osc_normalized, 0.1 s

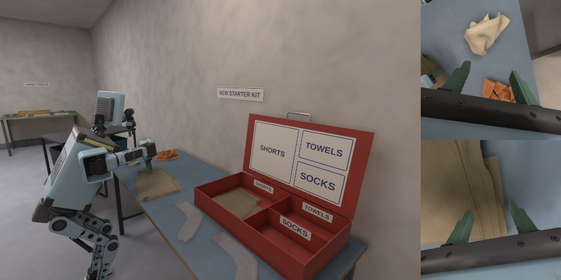R 490 107 861, 15 -6 -99, -2 100 -6, 64. L 455 417 1093, 1 0 -100, 58 82 0, 70. Base. Camera -94 -1556 1561, 58 78 -26, 80 -59 1

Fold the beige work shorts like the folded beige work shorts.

[-0.001, -0.001, -0.034, 0.000, 0.000, 0.000, -0.16, 0.000, 0.000, 0.000, 0.000, 0.000, 0.000, -0.27, 0.000, 0.000, 0.000]
